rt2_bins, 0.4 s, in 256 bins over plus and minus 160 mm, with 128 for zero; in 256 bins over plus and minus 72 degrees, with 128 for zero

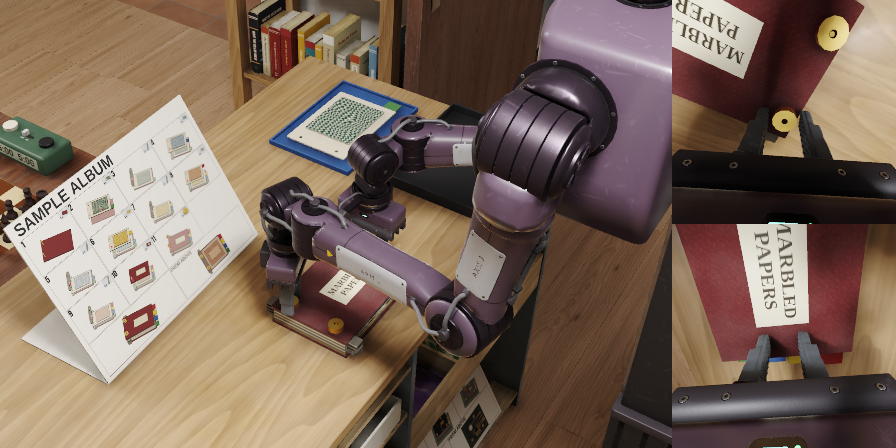R 432 -31 50, 0 0 -100, 100 0 0, 30. L 477 144 57, 0 0 -100, -36 93 0, 33. Base. Camera -226 1040 1204, 43 -63 -65, -83 -56 0

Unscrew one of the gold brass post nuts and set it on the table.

0 128 128 128 128 128 128 185 128 128 128 128 129 43 178 128 128 128
